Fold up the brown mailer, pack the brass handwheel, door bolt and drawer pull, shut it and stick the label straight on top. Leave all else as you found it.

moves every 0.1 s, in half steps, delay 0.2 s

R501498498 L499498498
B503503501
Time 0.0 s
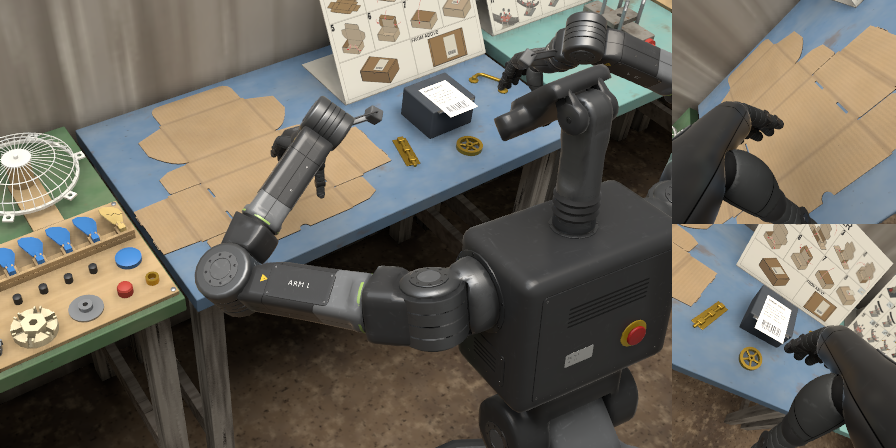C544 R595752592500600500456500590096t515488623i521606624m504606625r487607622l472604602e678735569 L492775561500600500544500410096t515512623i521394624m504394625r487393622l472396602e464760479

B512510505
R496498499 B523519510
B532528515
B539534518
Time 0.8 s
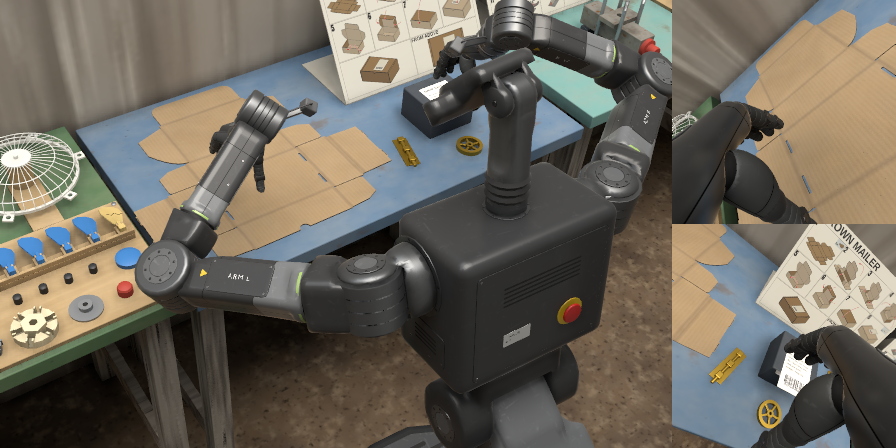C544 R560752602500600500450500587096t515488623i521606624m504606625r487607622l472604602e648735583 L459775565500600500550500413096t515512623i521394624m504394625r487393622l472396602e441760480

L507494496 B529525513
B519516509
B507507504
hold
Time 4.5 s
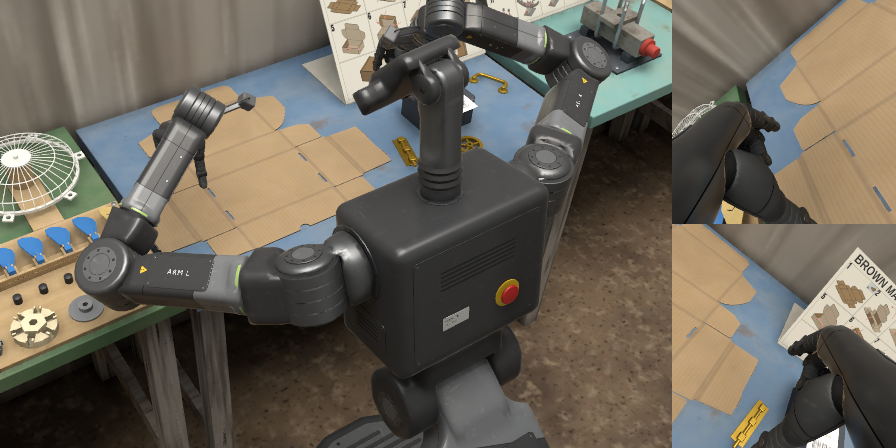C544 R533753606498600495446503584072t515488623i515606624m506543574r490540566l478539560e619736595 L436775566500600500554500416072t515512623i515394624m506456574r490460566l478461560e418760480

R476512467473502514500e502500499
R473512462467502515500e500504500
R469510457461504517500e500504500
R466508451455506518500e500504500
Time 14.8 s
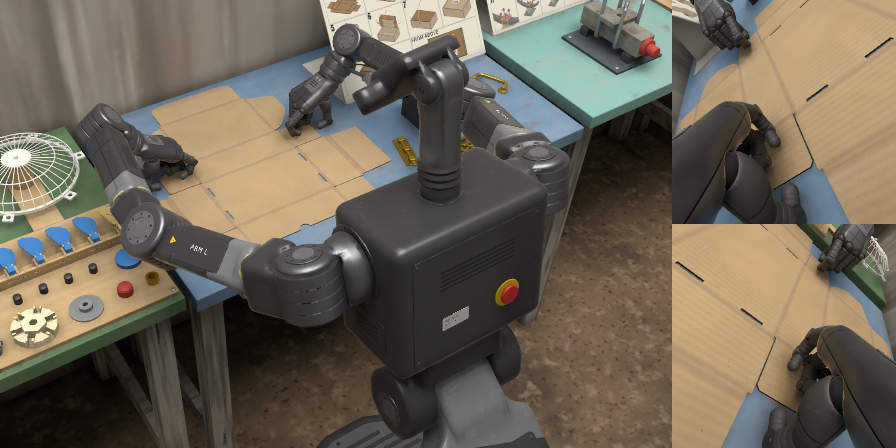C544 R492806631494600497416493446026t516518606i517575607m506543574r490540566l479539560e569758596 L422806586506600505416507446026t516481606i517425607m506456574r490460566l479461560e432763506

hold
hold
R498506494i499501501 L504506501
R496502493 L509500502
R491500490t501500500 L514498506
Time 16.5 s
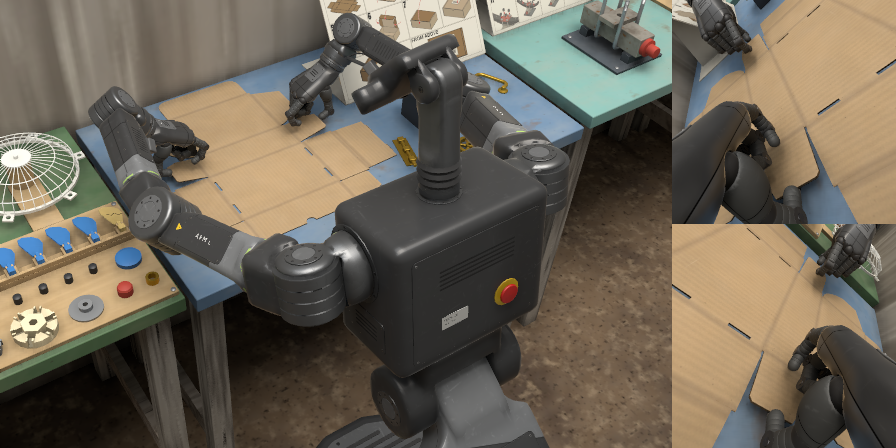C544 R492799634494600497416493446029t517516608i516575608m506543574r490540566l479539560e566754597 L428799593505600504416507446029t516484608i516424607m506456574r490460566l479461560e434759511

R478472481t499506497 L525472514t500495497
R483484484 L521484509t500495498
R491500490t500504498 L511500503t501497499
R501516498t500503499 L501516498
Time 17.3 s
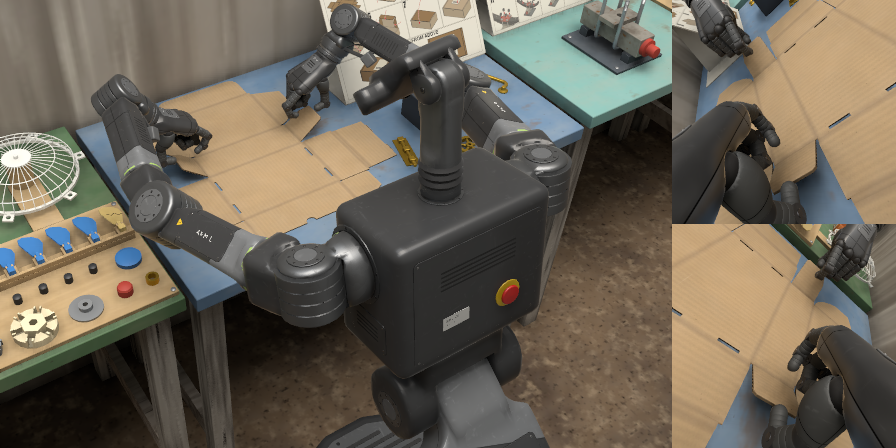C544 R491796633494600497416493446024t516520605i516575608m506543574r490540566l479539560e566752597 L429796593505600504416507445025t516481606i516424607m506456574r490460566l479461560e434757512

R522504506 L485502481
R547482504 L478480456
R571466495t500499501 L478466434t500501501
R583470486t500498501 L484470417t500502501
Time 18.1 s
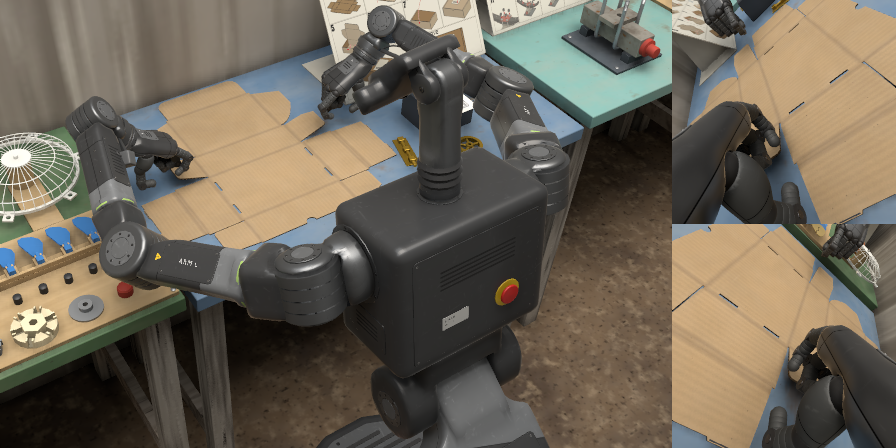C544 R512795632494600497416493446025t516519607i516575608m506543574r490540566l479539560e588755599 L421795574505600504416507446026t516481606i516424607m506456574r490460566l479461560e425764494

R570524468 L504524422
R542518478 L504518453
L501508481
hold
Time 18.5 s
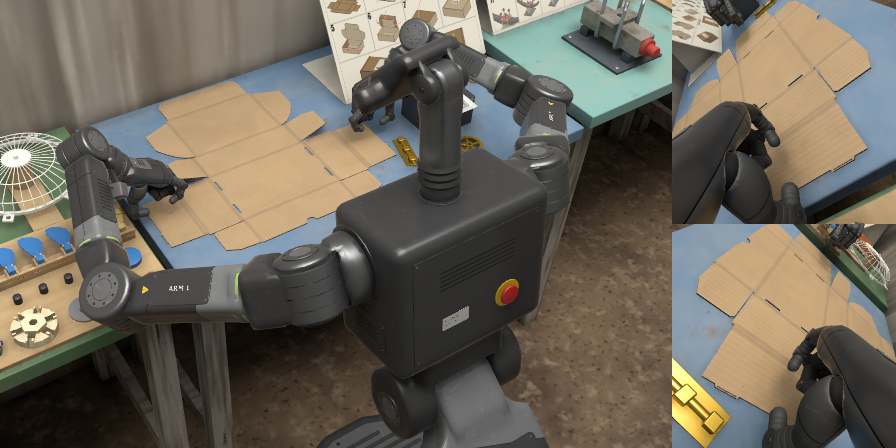C544 R527799626494600497416493446026t516519607i516575608m506543574r490540566l479539560e607758597 L421799557506600504416507446026t516481607i516424607m506456574r490460566l479461560e419768475

hold
hold
hold
R502518499 L509518502
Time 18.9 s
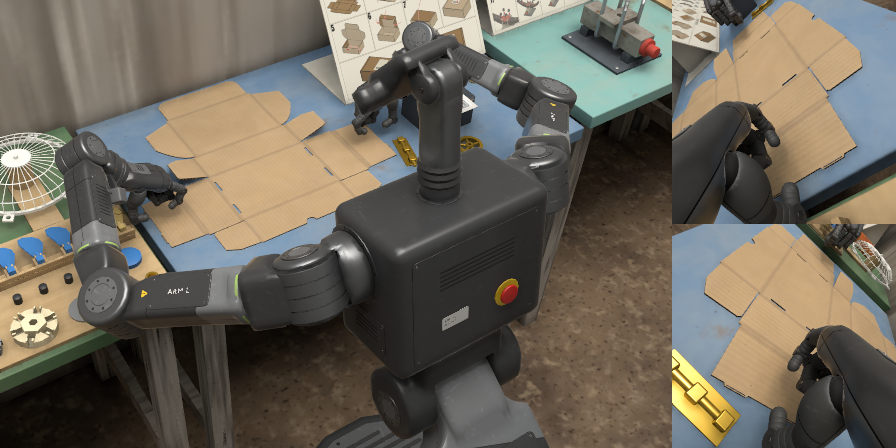C544 R528799625494600496416493446026t516519607i516575608m506543574r490540566l479539560e609759596 L421799556506600504416507446026t516481607i516424607m506456574r490460566l479461560e419769473

R499538498 L514536506
R495538497 L512538507
R492520494 L507524504t500501500
R489506491 L509508504
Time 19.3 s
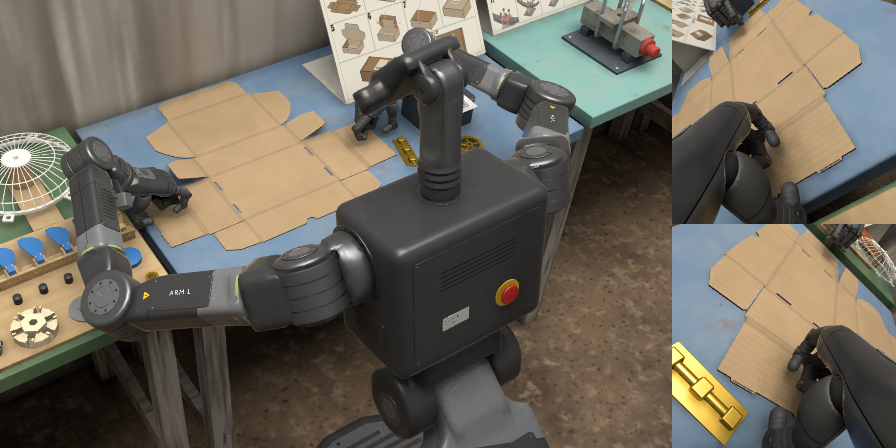C544 R528805625494600496416493446026t516519607i516575608m506543574r490540566l479539560e609760596 L423804557506600504416507446025t516481606i516424607m506456574r490460566l479461560e420771474

R489500489 L512500505
R487500489t501500500i500501500 L514500506
R487500489 L514498506
R489494489 L514492506
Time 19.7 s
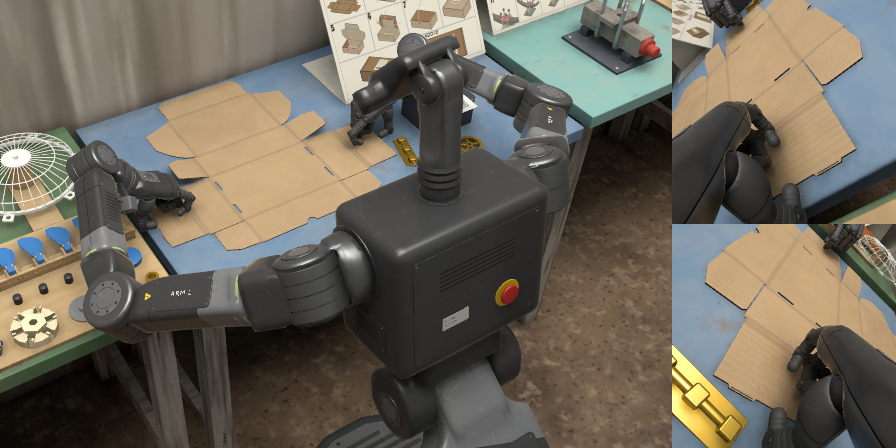C544 R525806624494600497416493446027t516517607i516575608m506543574r490540566l479539560e608762596 L424806558506600504416507446028t517483607i516424607m506456574r490460566l479461560e421772474

R491486490t500503499 L512486505t500497499
R491480490t500504498 L512478505t499495498
R491472490t499505497e495486505 L512472505502500499500
R489470489t499506497 L514470506t498493496
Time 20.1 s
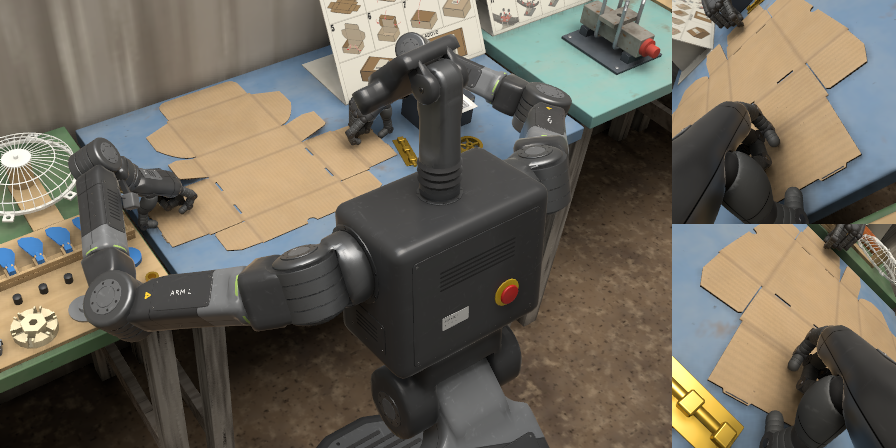C544 R525805624494600497416493446030t517515608i516575608m506543574r490540566l479539560e607762596 L425805559506600503416507446030t517486608i516424607m506456574r490460566l479461560e421772475

R486470487t499507496 L517472508t498492496
R484472488t498508496 L517474510t499492495
R484474486 L520476511t499492495
R481478482t498508496 L522478513t499492495
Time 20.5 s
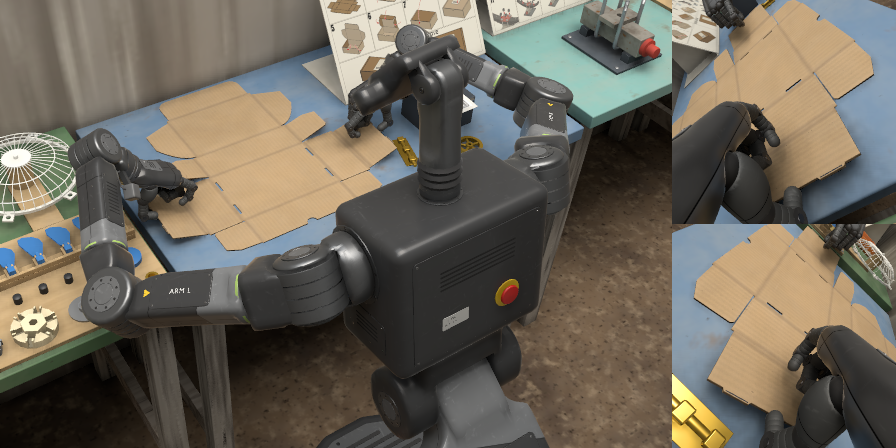C544 R524799623494600497416494446029t518515608i516575608m506543574r490540566l479539560e608759596 L425799559505600504417506445029t517485608i516424607m506456574r490460566l479461560e420770475

R479480483t498507496 L525482514
R476484482498498501500t499507496 L525486516
R477490484 L525492514
L517500510t499499499
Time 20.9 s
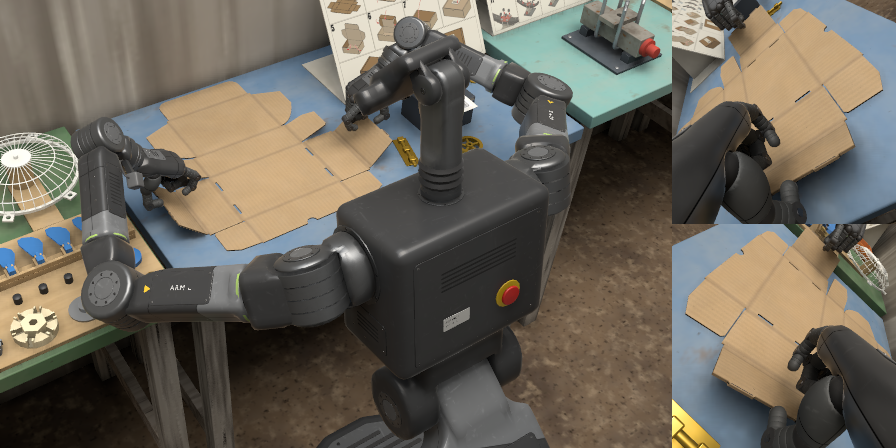C544 R522794622494600497416494446025t517520605i516575608m506543574r490540566l479539560e606757597 L428793560505600504417506445023t517479605i516424607m506456574r490460566l479461560e420769477

Rt499501499 L509508504t499501500
R499518498t499499500 L499518498t499502501
R507526502t499498501 L492528494t500502501
R510536506t499497501 L490536494t500502501e501506489
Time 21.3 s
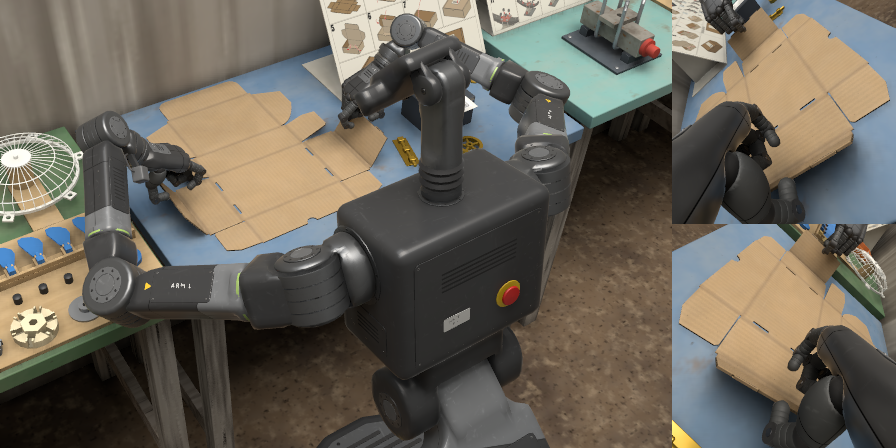C544 R520792621494600497416493446021t517524603i516575608m506543574r490540566l479539560e605756598 L430792561505600504416507446022t516477604i516424607m506456574r490460566l479461560e420768478

R507538504t499498501 L493538496t500501501
R504538501 L497538497
R502534499t498501500 L499534496t499498500
R502522499t498503499 L499522496t498497499
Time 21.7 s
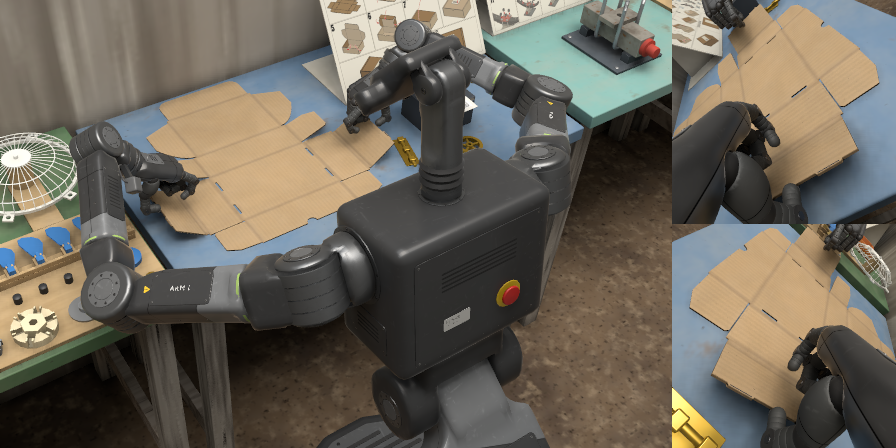C544 R524797623495600497416494446027t517517606i516575608m506543574r490540566l479539560e607758597 L426797559505600504417506445028t517483607i516424607m506456574r490460566l479461560e420769476

R507506502 L496506495t498496498
R512496505t499505498 L494496491t498495498
R511492509 L494490491
R490478524t501501500 L508468508499496502500t500499500
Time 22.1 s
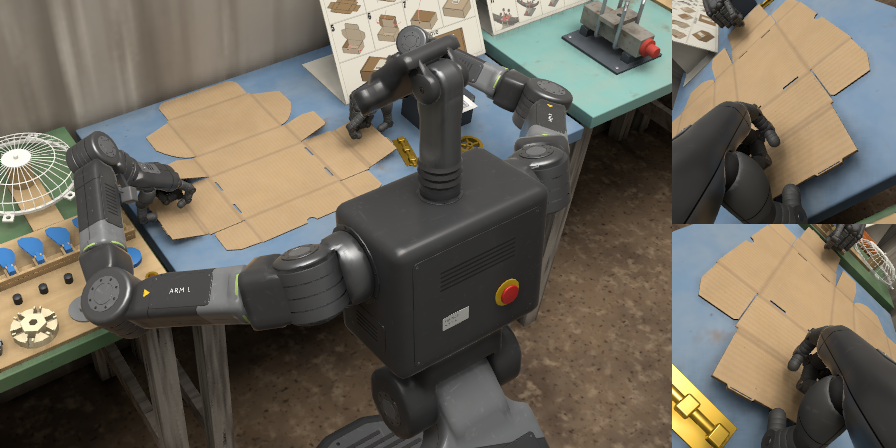C544 R525801624494600496416493446026t516518606i516575608m506543574r490540566l479539560e607760596 L424801558506600504416507446026t516482606i516424607m506456574r490460566l479461560e420770475

R463466537t500499501 L531448529499492502500t501501501
R439470542t500498501 L553452550499492502500t501502501
R430484538e402478512 L566474559497490503500
R423496529e398478505 L571488563497490503500
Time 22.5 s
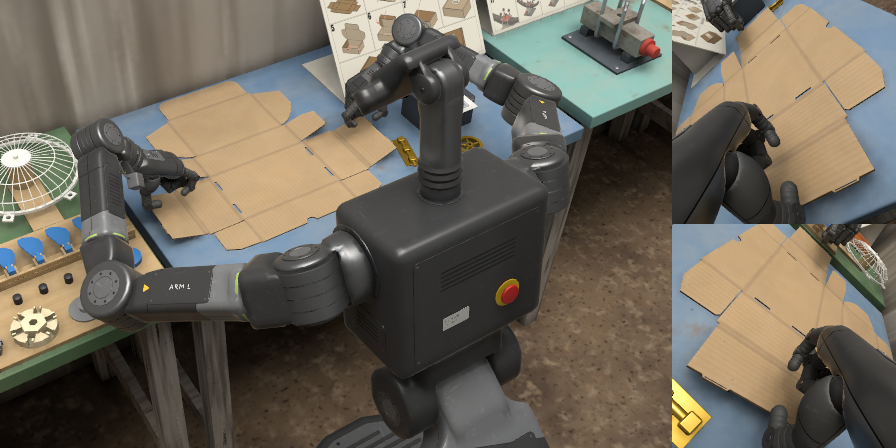C544 R521797630494600496416493446025t516520606i516575608m506543574r490540566l479539560e602758598 L428794562505600503418506443025t516480606i516424607m506456574r490460566l479461560e420768476

R417502523 L574496565499490502500
R417512508 L575508562499490502500
R425518498 L575516560499490502500
R455514494 L569530556499492504500
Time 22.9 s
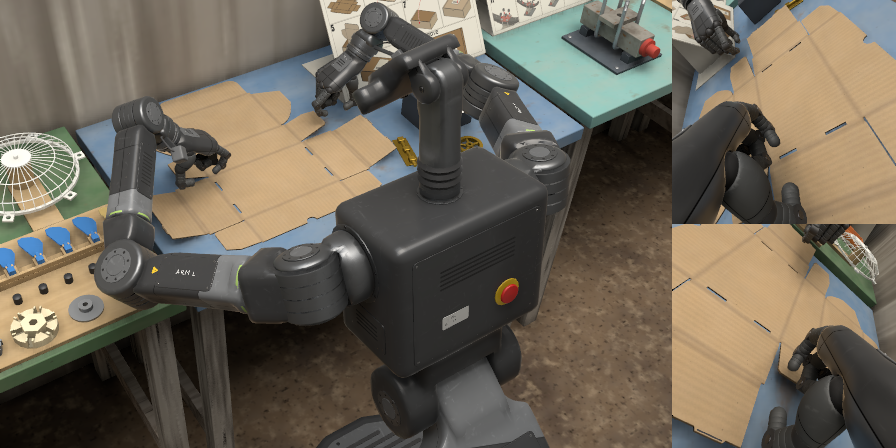C544 R502797637494600495416493446026t516519606i516575608m506543574r490540566l479539560e575753599 L445793577502600501423502436026t516481607i516424607m506456574r490460566l479461560e425769491

R482504497 L563540549499492504500e526512543
L541530530
hold
hold
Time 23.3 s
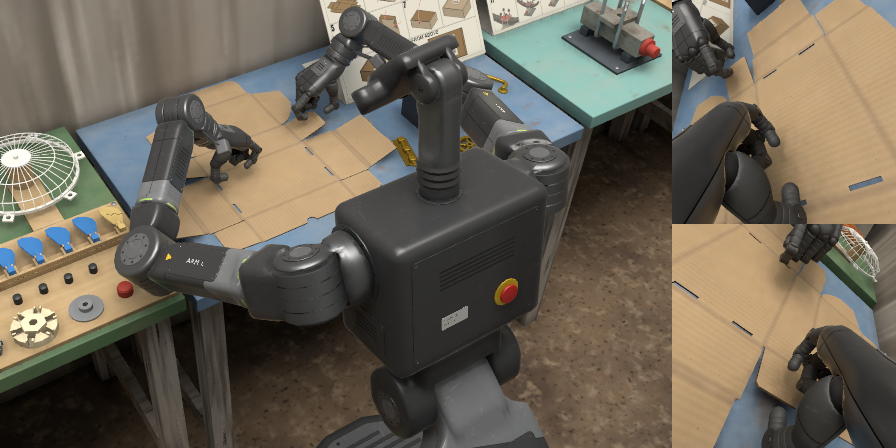C544 R496799636494600496416493446026t516519606i516575608m506543574r490540566l479539560e568753597 L457799587500600499426500433026t516481607i516424607m506456574r490460566l479461560e429770498

R501498496
hold
hold
hold
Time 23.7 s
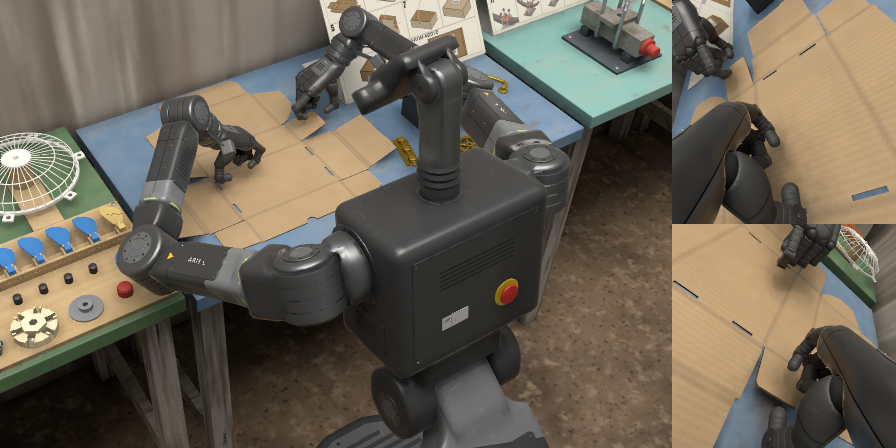C544 R496799636494600496416493446026t516519607i516575608m506543574r490540566l479539560e568753597 L457800587500600500426500432026t516481607i516424607m506456574r490460566l479461560e430771499

L499498498
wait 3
R499508496497500505500 L505522495
R495520495494500510500 L508544492
R492526494493500512500 L507548494
R492522494492500510500 L503536497
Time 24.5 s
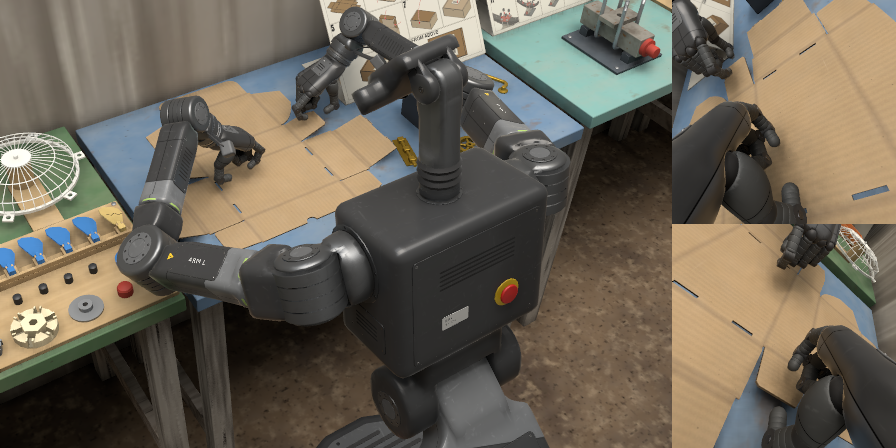C544 R495800636493600496416492446026t516519606i516575608m506543574r490540566l479539560e568754597 L457801587500600500426500432026t516481607i516424607m506456574r490460566l479461560e430772498

R487512489494500508500 L501526498i500500501
R479504485 L501528498
R480488487497500503500 L501526498498500499500
R482472488495500505500
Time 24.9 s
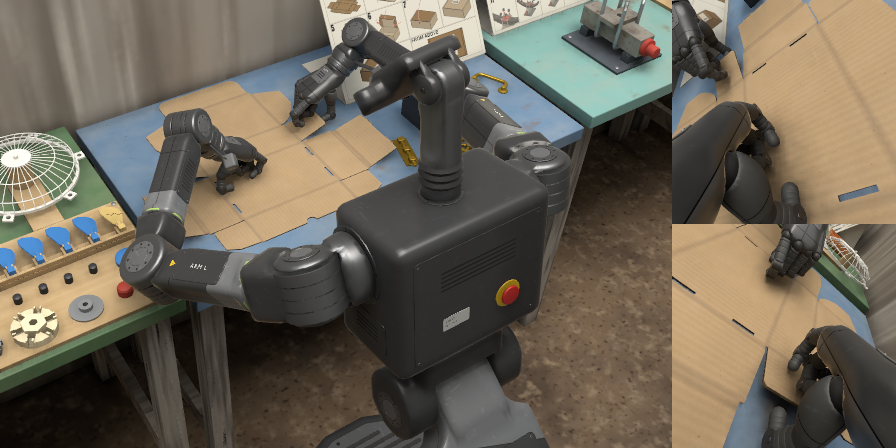C544 R493804635485598490417483447026t516519607i516575608m506543574r490540566l479539560e565757596 L458806586500600501427501432026t516481606i516424607m506456574r490460566l479461560e431774497

R478462487494500510500 Li500500502
R474460482494500510500 Lt499501501
R469464477496500507500
R466472476
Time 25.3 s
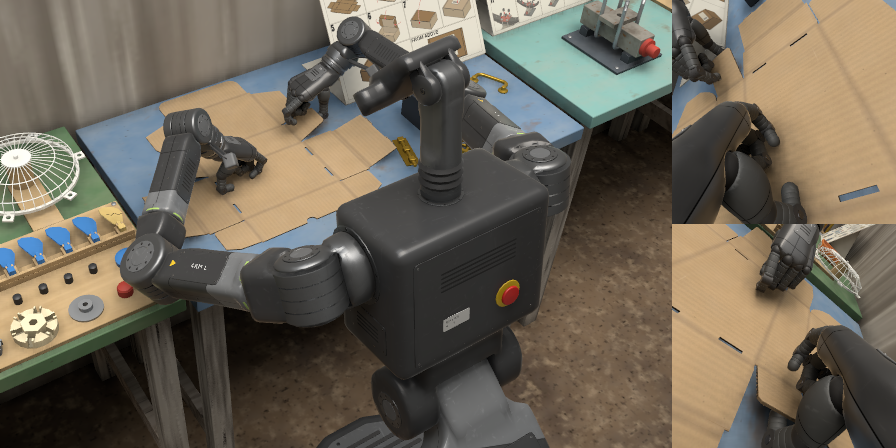C544 R488800632481597488418478447026t516518607i516575608m506543574r490540566l479539560e564757595 L458806586500600501427500432026t517481606i517425607m506456574r490460566l479461560e431774497

R462478475 Li499500502
R462484475e482488497
R460494474503500497500
R460502474506500492500
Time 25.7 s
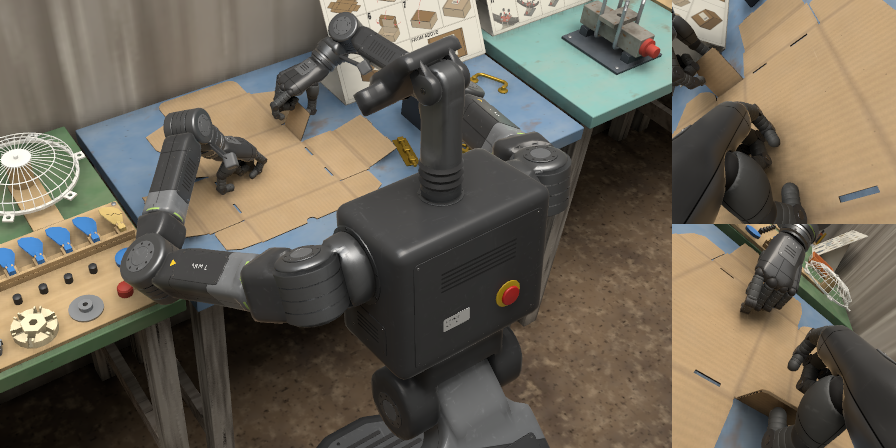C544 R481794627478597486419474448026t516518607i516575608m506543574r490540566l479539560e562756595 L458806586500600501427500432026t516482606i516425607m506456574r490460566l479461560e431774497

R462512473508500490500 Li499499503
R465522477509500487500
R469532479509500487500
R472536483507500488500t500501500 L501528496
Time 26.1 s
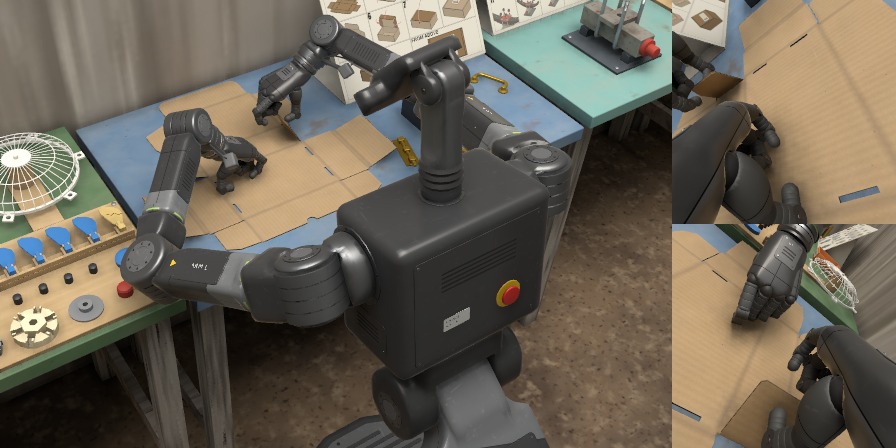C544 R472795621484598490418481447026t516518607i516575608m506543574r490540566l479539560e555754592 L458806586500600501427501432026t516482606i516425607m506456574r490460566l479461560e431774497

R480540487506500492500 Lt499500501
R487536491505500495500 Li499498502
R495528495
R499514498500500500500
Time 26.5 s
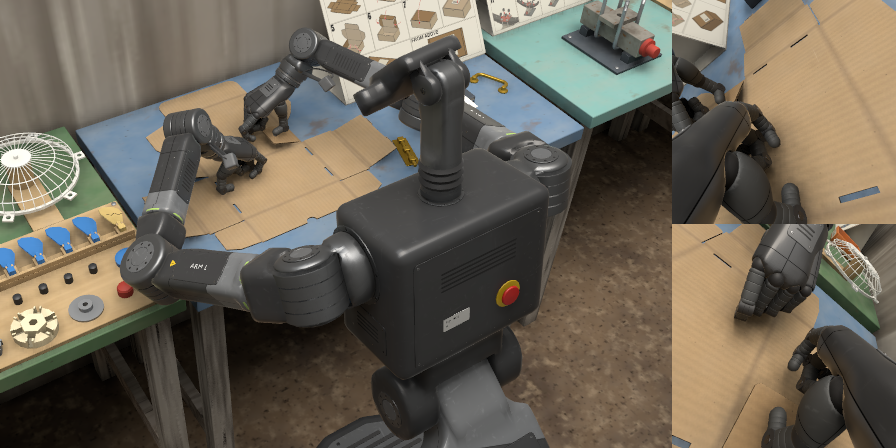C544 R467803618492600495417490446026t516519606i516575608m506543574r490540566l479539560e548755589 L458806586500600501427501432026t516482606i516425607m506456574r490460566l479461560e431774497

R502494501495500505500 Lt499500501
R510470506491500511500 Li499498503
R523452515491500513500t501500500
R535450523494500510500 Li499498503
